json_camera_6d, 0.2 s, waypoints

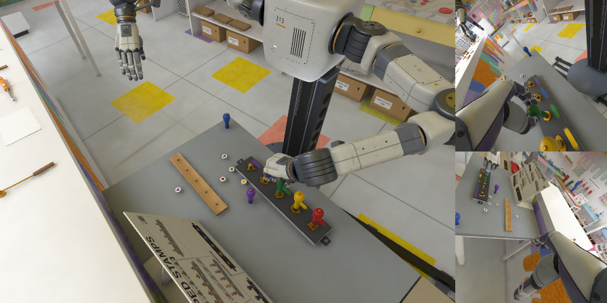R -300 -296 943, 5 63 77, 7 77 -64, 96, tips 15 -12 123, 21 106 124, 4 106 125, -13 107 122, -28 104 102. L 158 84 795, 8 62 78, 59 60 -54, 20, tips 15 -28 124, 24 -63 125, 7 -63 125, -10 -43 56, -22 -42 51. Base. Camera 1638, -5 -63 -77
{"right": {"position": [-0.300, -0.296, 0.943], "rotation": [0.996, -0.088, 0.009, 0.074, 0.769, -0.635], "gripper": 0.096, "thumb": [0.015, -0.012, 0.123], "index": [0.021, 0.106, 0.124], "middle": [0.004, 0.106, 0.125], "ring": [-0.013, 0.107, 0.122], "little": [-0.028, 0.104, 0.102]}, "left": {"position": [0.158, 0.084, 0.795], "rotation": [0.803, -0.505, 0.316, 0.590, 0.601, -0.539], "gripper": 0.020, "thumb": [0.015, -0.028, 0.124], "index": [0.024, -0.063, 0.125], "middle": [0.007, -0.063, 0.125], "ring": [-0.010, -0.043, 0.056], "little": [-0.022, -0.042, 0.051]}, "base": [0.000, 0.000, 0.000]}

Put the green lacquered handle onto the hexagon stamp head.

{"right": {"position": [-0.300, -0.295, 0.943], "rotation": [0.996, -0.089, 0.009, 0.074, 0.768, -0.636], "gripper": 0.096, "thumb": [0.015, -0.012, 0.123], "index": [0.021, 0.106, 0.124], "middle": [0.004, 0.106, 0.125], "ring": [-0.013, 0.107, 0.122], "little": [-0.028, 0.104, 0.102]}, "left": {"position": [0.157, 0.085, 0.798], "rotation": [0.986, -0.168, 0.014, 0.138, 0.759, -0.636], "gripper": 0.005, "thumb": [0.015, -0.043, 0.120], "index": [0.022, -0.054, 0.123], "middle": [0.007, -0.057, 0.123], "ring": [-0.010, -0.043, 0.056], "little": [-0.021, -0.041, 0.051]}, "base": [0.000, 0.000, 0.000]}
